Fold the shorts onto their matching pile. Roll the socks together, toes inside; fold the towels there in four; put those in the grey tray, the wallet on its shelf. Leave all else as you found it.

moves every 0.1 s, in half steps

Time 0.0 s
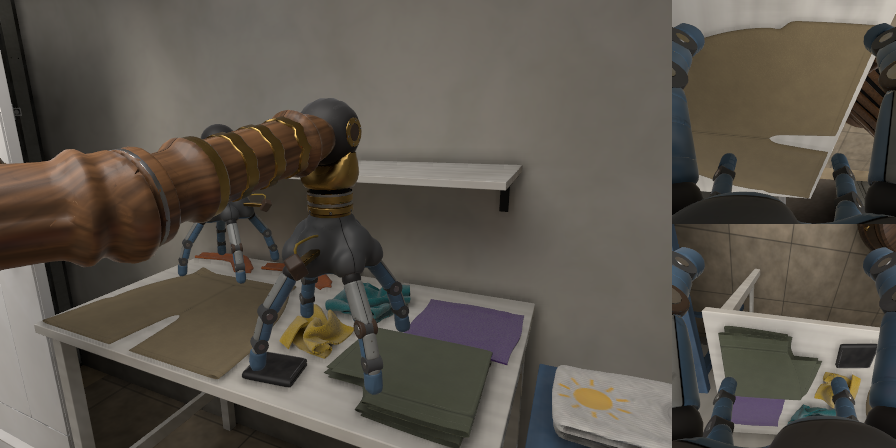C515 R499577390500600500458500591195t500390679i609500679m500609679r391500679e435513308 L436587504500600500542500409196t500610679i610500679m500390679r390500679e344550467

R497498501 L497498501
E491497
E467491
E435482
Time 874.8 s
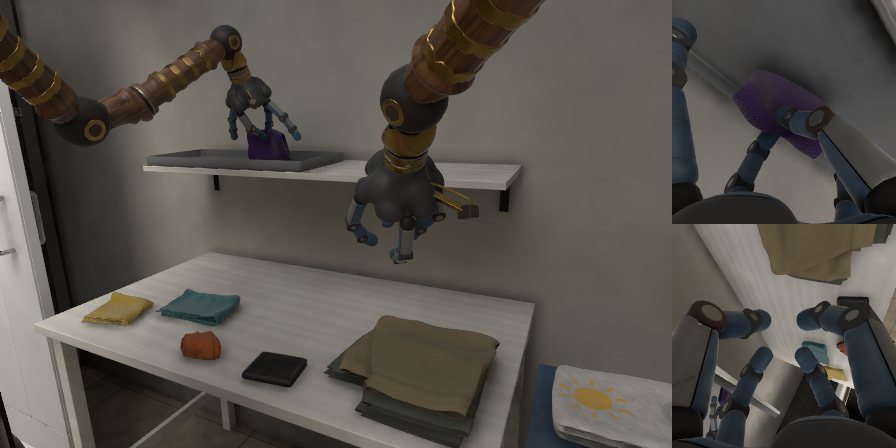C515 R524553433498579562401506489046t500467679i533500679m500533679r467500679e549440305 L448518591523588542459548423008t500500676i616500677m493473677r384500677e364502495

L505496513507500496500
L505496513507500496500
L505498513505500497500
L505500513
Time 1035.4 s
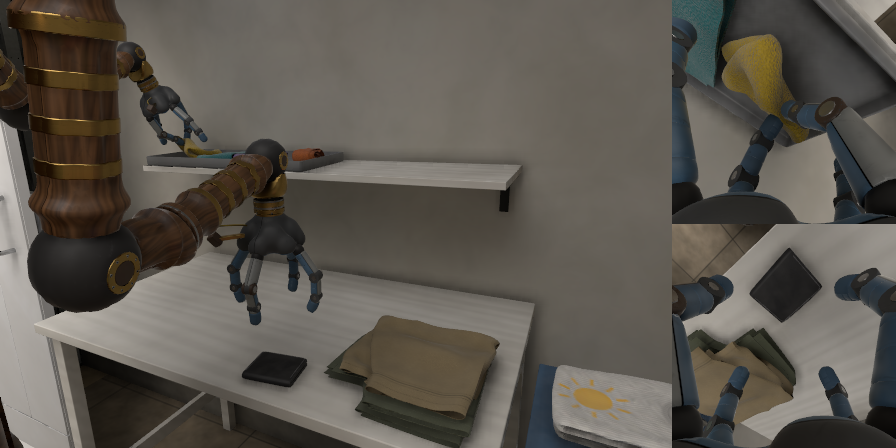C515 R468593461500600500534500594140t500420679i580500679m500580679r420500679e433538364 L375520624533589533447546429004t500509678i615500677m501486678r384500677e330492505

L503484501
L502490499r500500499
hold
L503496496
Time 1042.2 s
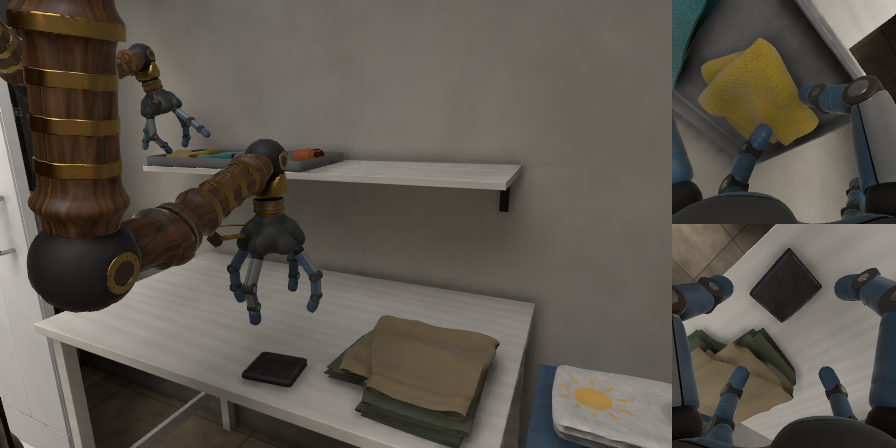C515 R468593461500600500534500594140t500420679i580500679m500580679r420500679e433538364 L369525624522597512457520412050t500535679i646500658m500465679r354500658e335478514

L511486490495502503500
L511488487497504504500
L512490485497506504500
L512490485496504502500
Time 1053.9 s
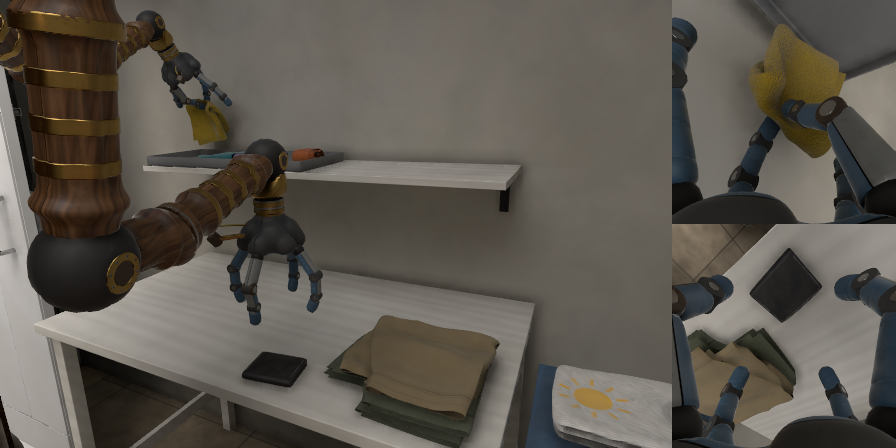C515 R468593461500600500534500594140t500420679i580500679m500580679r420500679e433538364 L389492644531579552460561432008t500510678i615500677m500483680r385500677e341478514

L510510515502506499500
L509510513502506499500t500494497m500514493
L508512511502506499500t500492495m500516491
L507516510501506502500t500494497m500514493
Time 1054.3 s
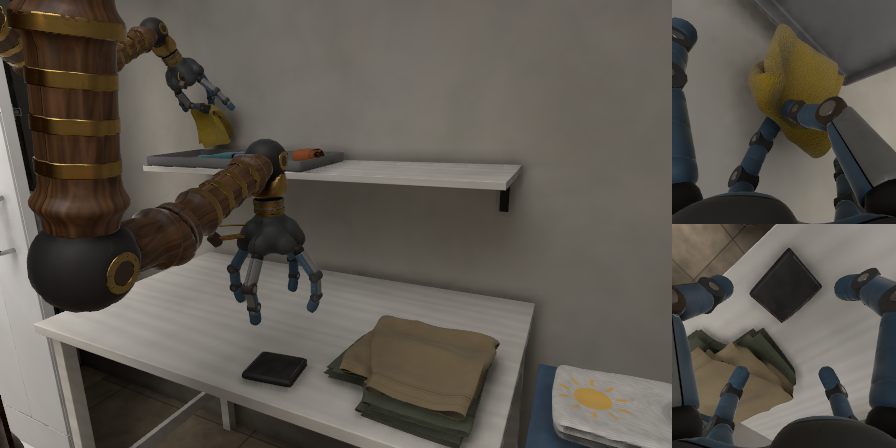C515 R468593461500600500534500594140t500420679i580500679m500580679r420500679e432538364 L391496648534579551456561434008t500510678i615500677m500483680r385500677e342475516

L506516508501506502500
L505518504
L502518499502504499500m500513493
L500516491500504500500
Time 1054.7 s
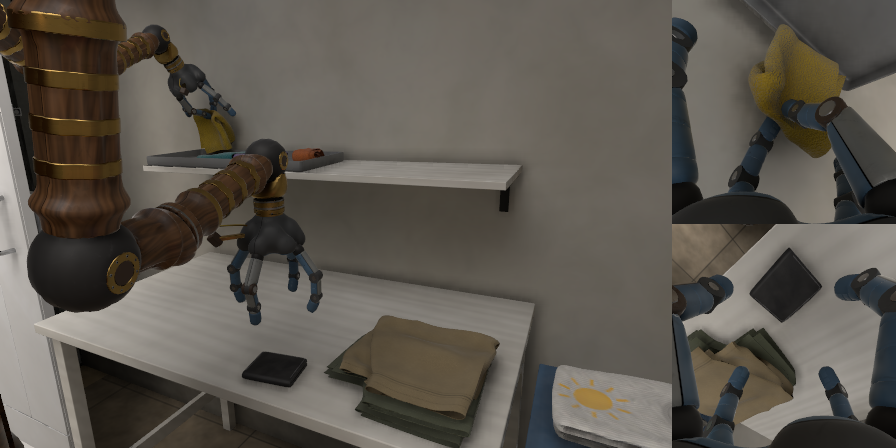C515 R468593461500600500534500594140t500420679i580500679m500580679r420500679e432538364 L392500650536579550454561436008t500510678i615500677m500483680r385500677e343474516

L493510483
L490504476498502501500
L488504472e486512494
L490506476498502501500
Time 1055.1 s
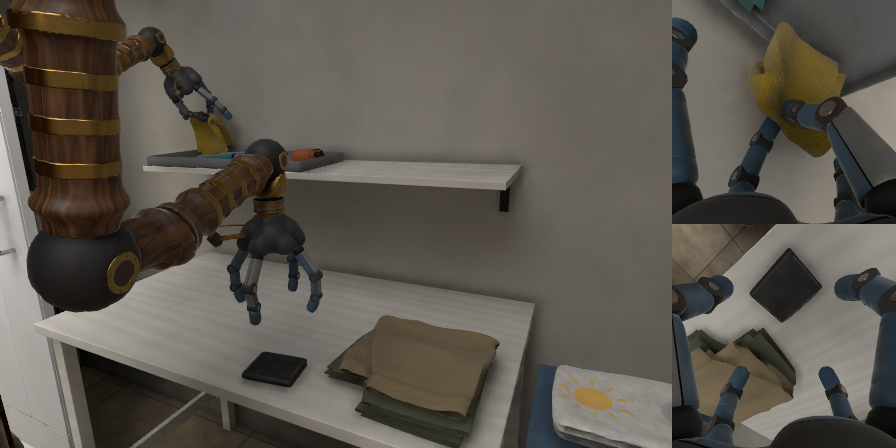C515 R468593461500600500534500594140t500420679i580500679m500580679r420500679e432538364 L390503646536580549453560436008t500510678i615500677m500483680r385500677e340478514

L490506476
L492508475498502501500
L490508476499502503500
L491506478497502504500
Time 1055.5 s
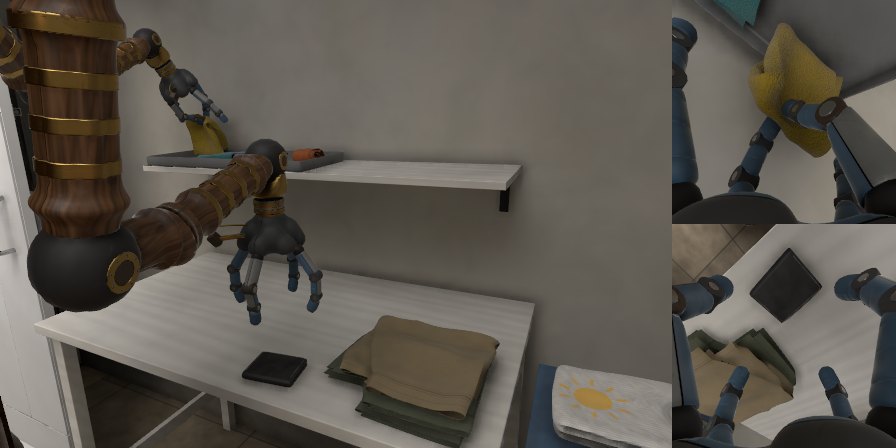C515 R468593461500600500534500594140t500420679i580500679m500580679r420500679e433538364 L387505641535581547451559436008t500510678i615500677m499483680r385500677e338482512

L492508475496502502500
L492506477498502501500
L491510478496504502500
L489510479497504504500
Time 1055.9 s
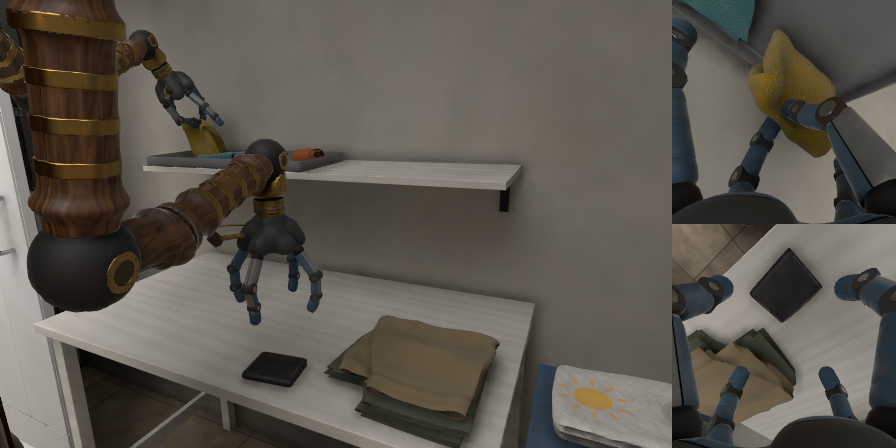C515 R468593461500600500534500594140t500420679i580500679m500580679r420500679e433538364 L385508637535582545448557436008t500510678i615500677m499483680r385500677e336485510

L491512478499504503500
L493512479499504503500
L492512480499504503500
L492514480499504503500
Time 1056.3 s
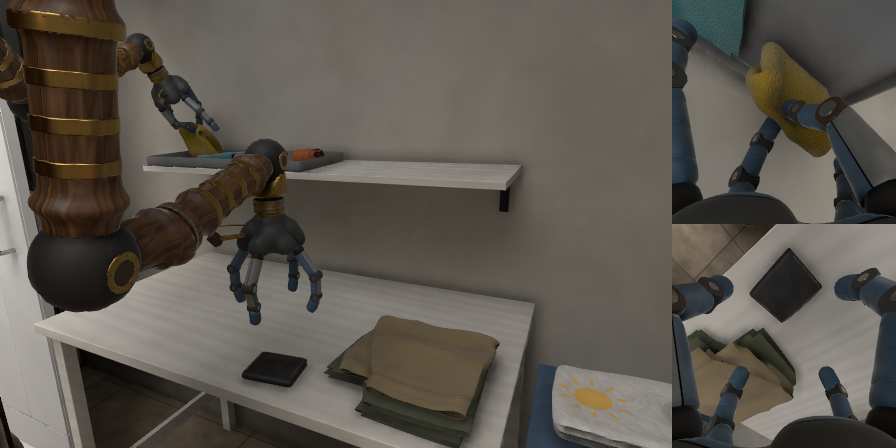C515 R468593461500600500534500594140t500420679i580500679m500580679r420500679e433538364 L382511633535583543445555437008t500510679i615500677m499483680r385500677e335489507

L492514480497506504500
L493514481496506502500
L493514481496506502500
L493516481496508502500
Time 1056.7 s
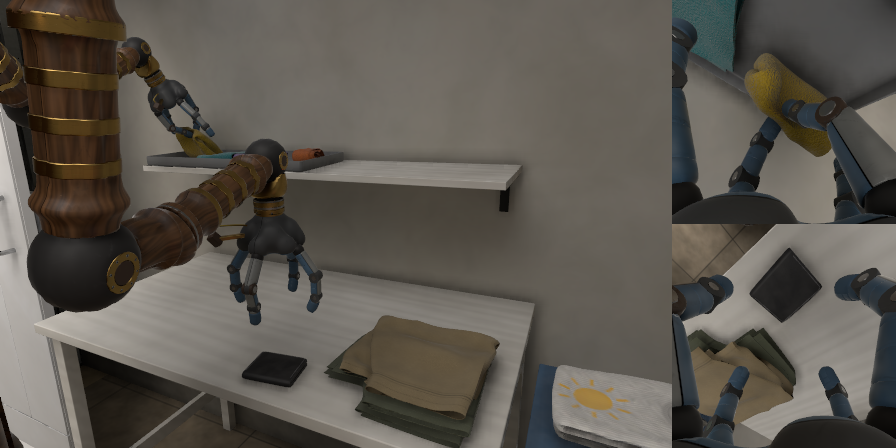C515 R468593461500600500534500594140t500420679i580500679m500580679r420500679e433538364 L381515630535585540442553438008t500510679i615500677m499483680r385500677e333491506

L493516483497508504500
L493516483497508504500
L494514485497508504500
L494512488497506504500
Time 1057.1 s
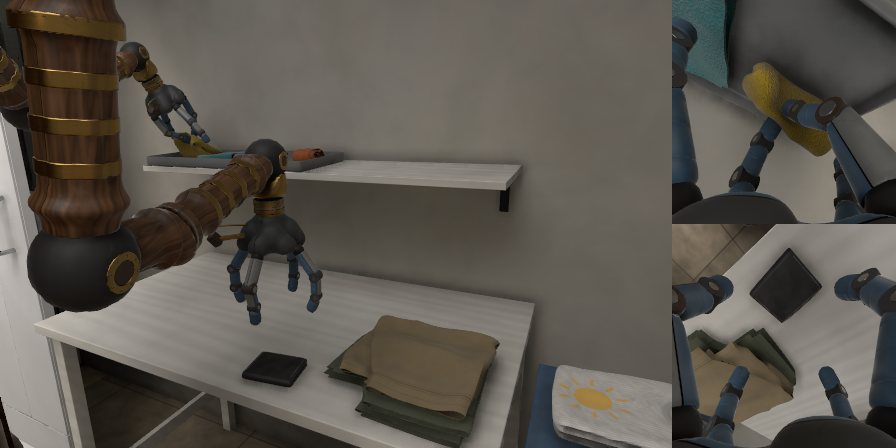C515 R468593461500600500534500594140t500420679i580500679m500580679r420500679e433538364 L379519627535586536437550441008t500510679i615500677m499483680r385500677e332493505

L495508491496506502500
L499506494496504502500
hold
hold
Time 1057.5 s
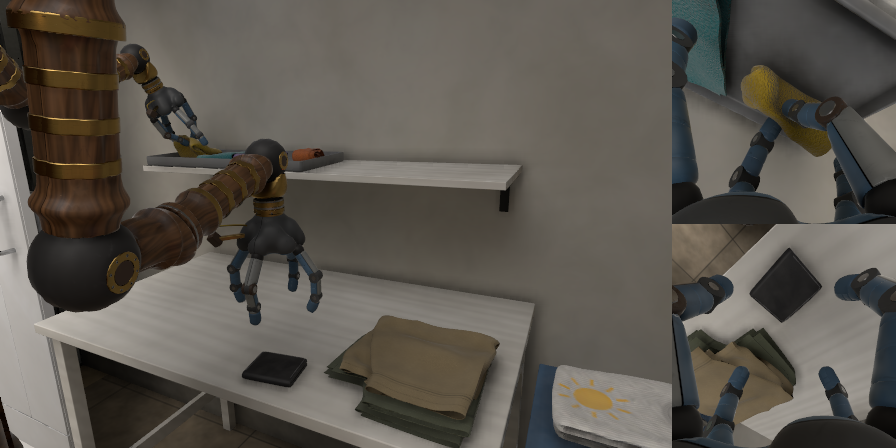C515 R468593461500600500534500594140t500420679i580500679m500580679r420500679e433538364 L378521626535588533435548442008t500511679i615500677m498483680r385500677e332492505

hold
L502494499501504502500
L504492503503506501500
L506490508502508499500
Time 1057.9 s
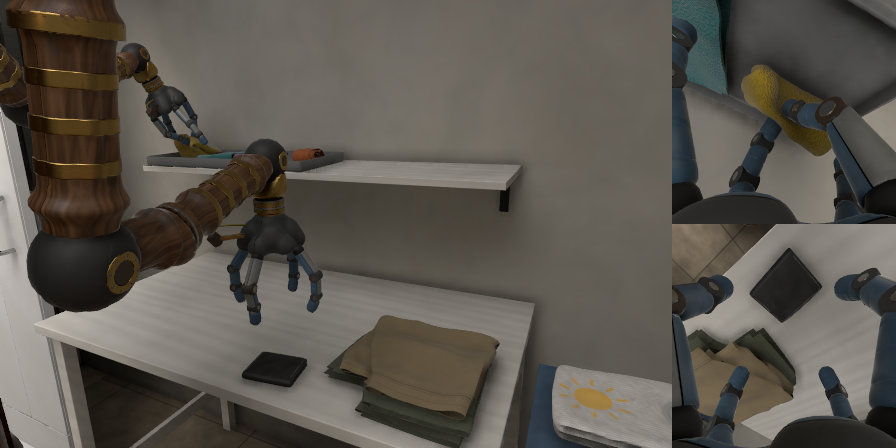C515 R468593461500600500534500594140t500420679i580500679m500580679r420500679e433538364 L379520627536587533433549444008t500511679i615500677m498483680r385500677e332491506

L508490511500512500500
L510486515501512502500
L510488515503512501500
L512492514503514501500
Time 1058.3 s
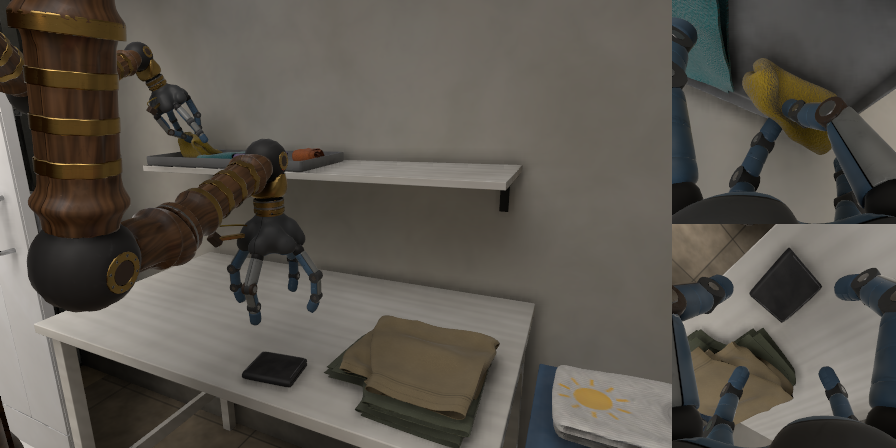C515 R468593461500600500534500594140t500420679i580500679m500580679r420500679e433538364 L381519631538587530427548451008t500511679i615500677m498483680r385500677e333485510

L512494514503514501500
L510494515501512502500
L508496516499512503500
L511494517499510503500t500493496m503514493
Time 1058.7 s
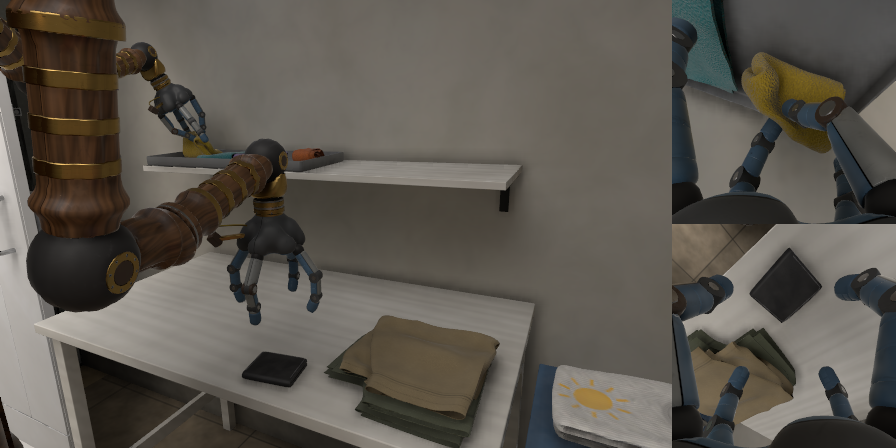C515 R468593461500600500534500594140t500420679i580500679m500580679r420500679e433538364 L383519635540588526423547458008t500511679i615500677m497483680r385500677e336476515

L510496515501510502500t500491495m503516491
L510496515501512502500t500493496m503514493
L509496513499512503500t500492495m503516491
L505498504500510504500t500493496m503513493
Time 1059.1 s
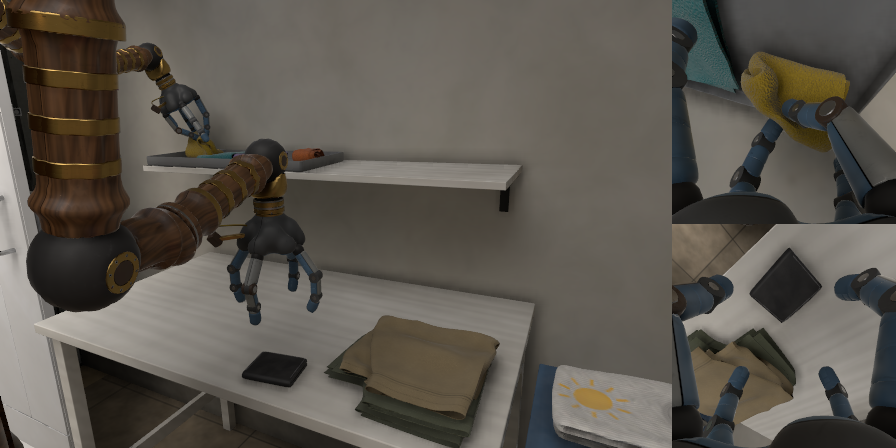C515 R468593461500600500534500594140t500420679i580500679m500580679r420500679e432538364 L385519639541589521418546466007t500511679i615500677m497484680r385500677e341465520

L499504494500508504500t500491495m503515491
L497508486500504504500t500493496m503513493
L495508482m503512494
L493510481499500503500
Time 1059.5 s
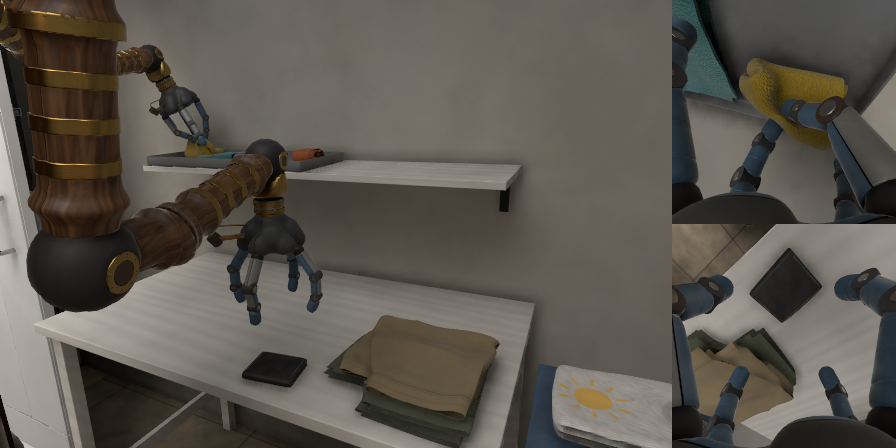C515 R468593461500600500534500594140t500420679i580500679m500580679r420500679e432538364 L384521638539590520416544468008t500511679i615500677m497484680r385500677e340465520

L493510481499500503500
L492512480499498503500
L492512480497498504500
L492508480497498504500
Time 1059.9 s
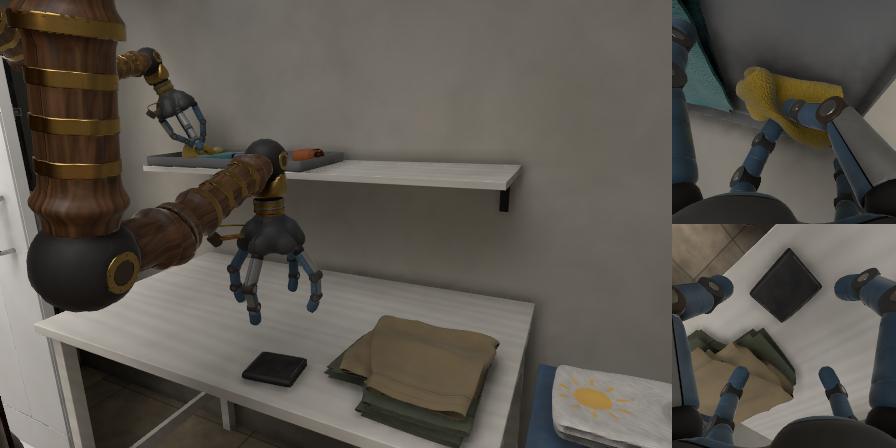C515 R468593461500600500534500594140t500420679i580500679m500580679r420500679e433538364 L382524634536591519415541466008t500511679i615500677m497484680r385500677e338470518

L493508479499496503500
L493508481
L494506485499498503500
L494502488
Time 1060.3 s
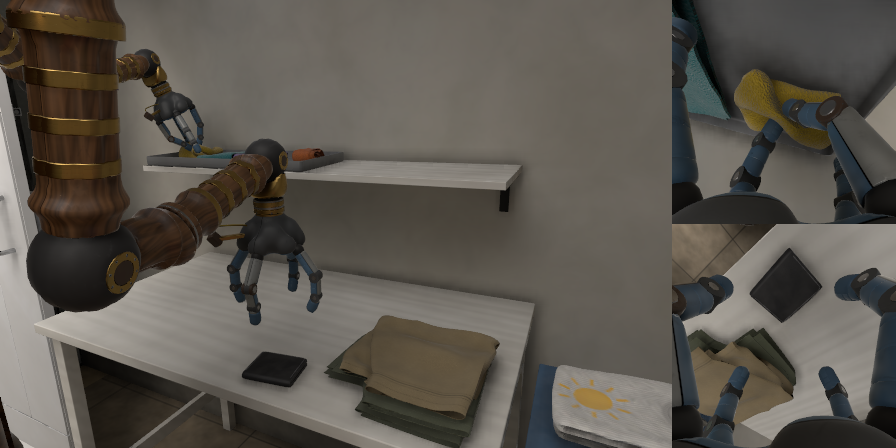C515 R468593461500600500534500594140t500420679i580500679m500580679r420500679e433538364 L380526631535592520415540464008t500511679i615500677m497484680r385500677e336476515

L496502488
hold
hold
hold
hold
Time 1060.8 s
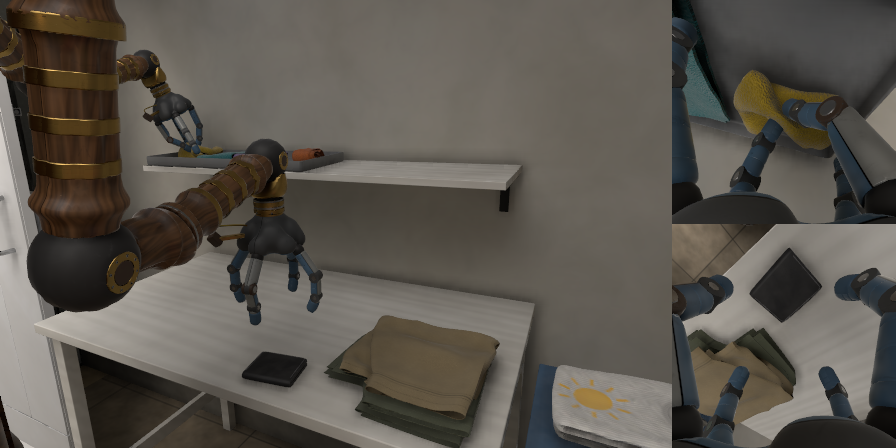C515 R468593461500600500534500594140t500420679i580500679m500580679r420500679e433538364 L380527630534592519415539464008t500511679i615500677m497484680r385500677e336477515

L499496489498496501500
L496498484498492501500
L495498482498490501500e491512491
L494498480499490503500t500492495m503514492e489512492
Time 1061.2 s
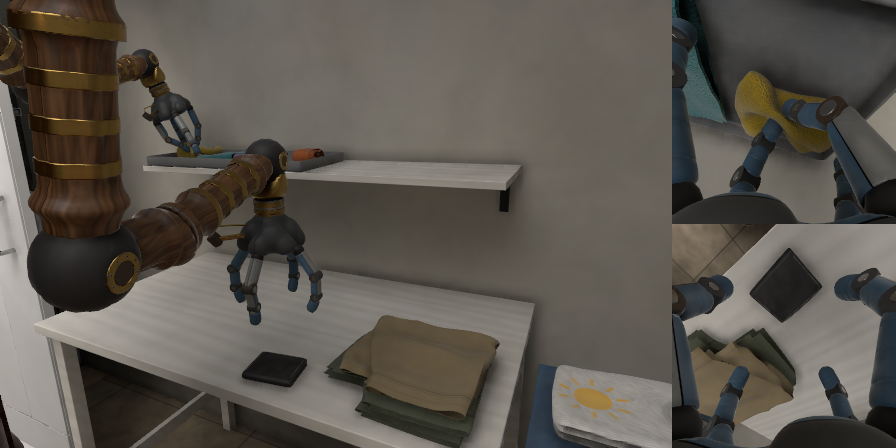C515 R468593461500600500534500594140t500420679i580500679m500580679r420500679e433538364 L379527628533592520417538459008t500511679i615500677m497484680r385500677e334480513

L493498481499490503500t500492496m503513493
L496498484498492501500t500491495m503515492
L499498489t500489494m503517491
L501498493500498500500t500493496m503511494
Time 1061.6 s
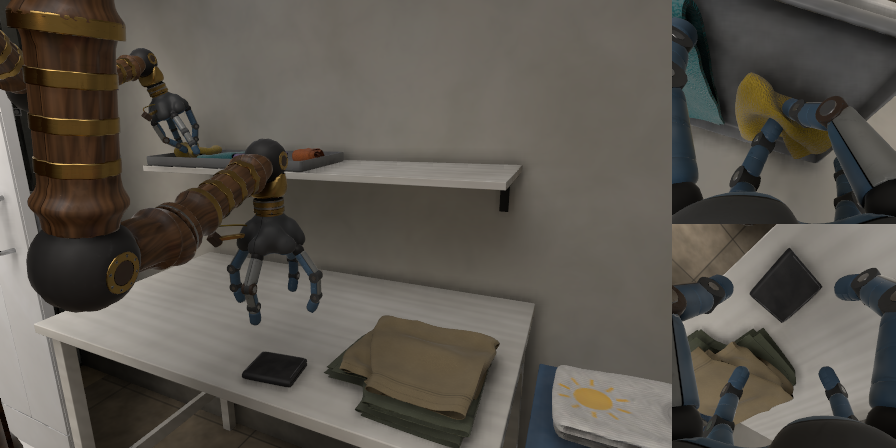C515 R468593461500600500534500594140t500420679i580500679m500580679r420500679e433538364 L377527626531593521419537454007t500511679i615500677m497484680r385500677e333483511

hold
hold
hold
L501496497
Lr499500499
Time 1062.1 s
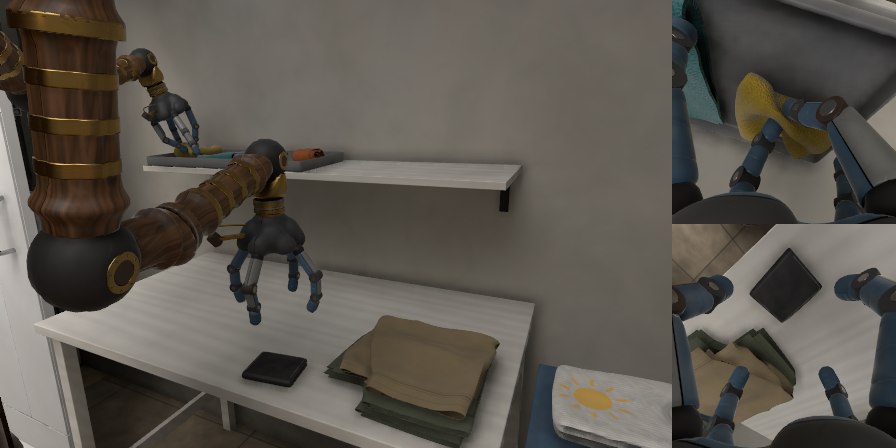C515 R468593461500600500534500594140t500420679i580500679m500580679r420500679e433538364 L377527626530593522419537454008t500511679i615500677m497484680r385500677e332483511

L502492495498502501500t500503499i508500496m503502497r492500496
L501490493496502502500t500520500i517500491m503484499r481500490
L499490494495500503500t500526501i527500482m502473500r479500488
L498490492496500505500t500527500i522500485m501472501r484500489
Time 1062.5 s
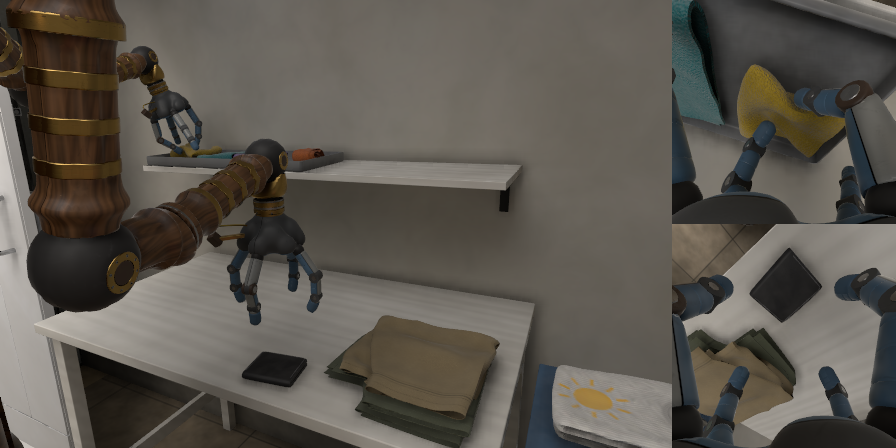C515 R468593461500600500534500594140t500420679i580500679m500580679r420500679e433538364 L377526625529594518419535453047t500533679i636500665m500467679r366500667e333481512

L500486491496500505500m500482501r488500491
L500484491495500503500i506500495m500493500r490500492
L501482493496500502500
L499482494
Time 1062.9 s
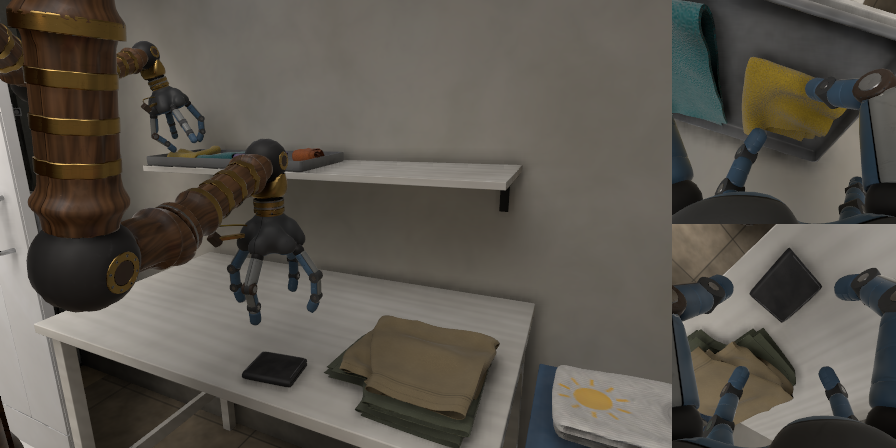C515 R468593461500600500534500594140t500420679i580500679m500580679r420500679e433538364 L377523624527595516418532452069t500544679i645500658m500456679r354500658e334479513

L499482494499498503500
L499482494
L501480493498498501500
L500480496498496501500
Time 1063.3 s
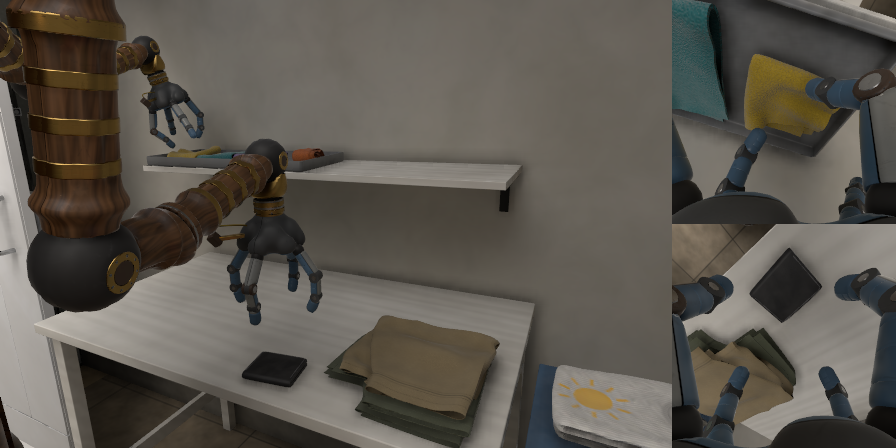C515 R468593461500600500534500594140t500420679i580500679m500580679r420500679e433538364 L376519624526595515419530450070t500544679i646500658m500456679r354500658e334477514

L502480495
L502482495501498502500
L503478496501494502500
L506474499500490500500
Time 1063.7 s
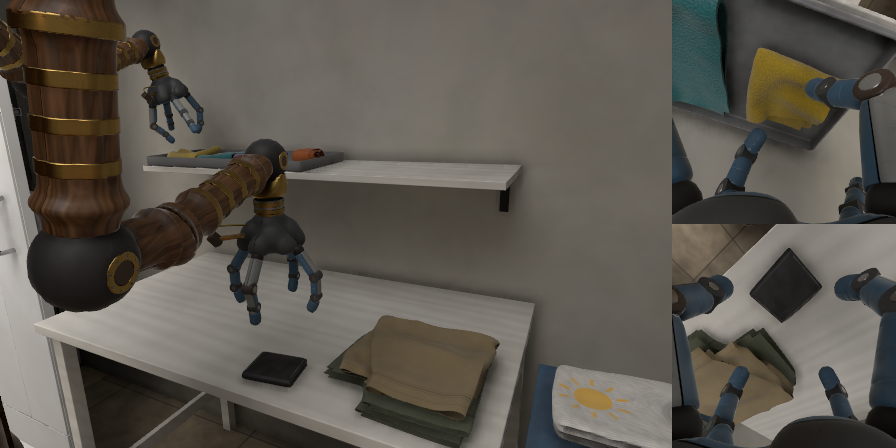C515 R468593461500600500534500594140t500420679i580500679m500580679r420500679e433538364 L377515624525596517420530447070t500544679i646500658m500456679r354500658e334477514

L513464500500484500500
L519458501500480500500
L523454501500478500500
L527456504500476500500
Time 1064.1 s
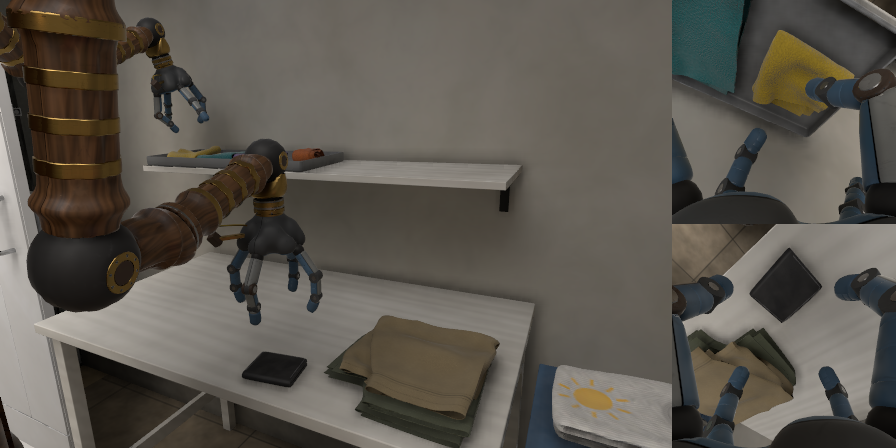C515 R468593461500600500534500594140t500420679i580500679m500580679r420500679e433538364 L381506625522596520430530435070t500544679i646500658m500456679r354500658e336474516

L528462506500476500500
L530466505500476500500
L534470505500474500500
L536470508502474499500
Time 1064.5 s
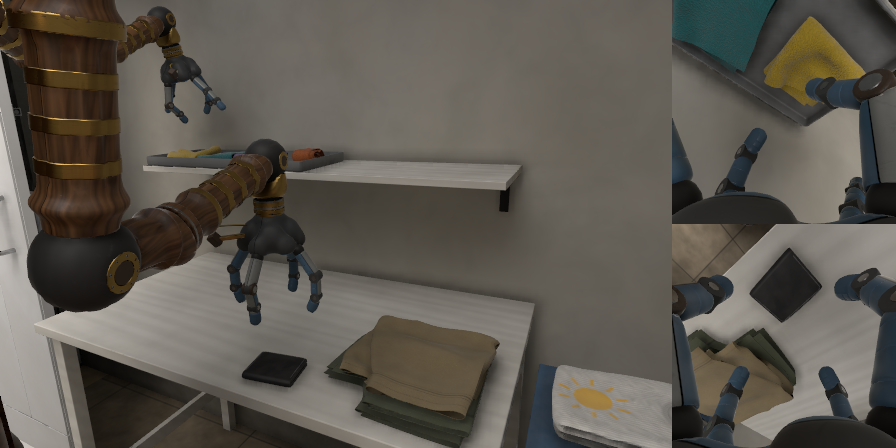C515 R468593461500600500534500594140t500420679i580500679m500580679r420500679e433538364 L386500627518596523442529424070t500544679i646500657m500456679r354500658e342470518

L540472508503476501500
L542474507503476501500
L545478508502476499500
L543482509502478499500
